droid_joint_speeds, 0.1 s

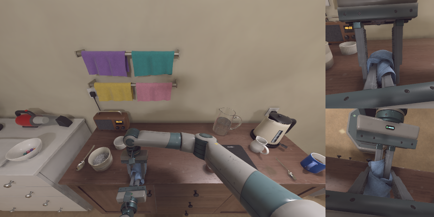R joints 62 -2 -85 89 76 -96 -90, 423 143 141, -25 -1 -97, -1 100 -1, 55. L joints 9 37 -75 127 -60 -79 91, 465 146 146, 98 1 -21, 3 -99 10, 8. Torso joints 751. Base. Head 0 35. Camera 143 2 802, 82 0 -58, 0 -100 0

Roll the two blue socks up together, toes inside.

[0.00, 0.00, 0.00, 0.00, 0.00, 0.00, 0.00, 0.57, -0.04, 0.00, -0.01, 0.03, -0.05, -0.02, -0.01, 0.93, 0.000, 0.000, 0.000, 0.00, 0.00, 0.00]
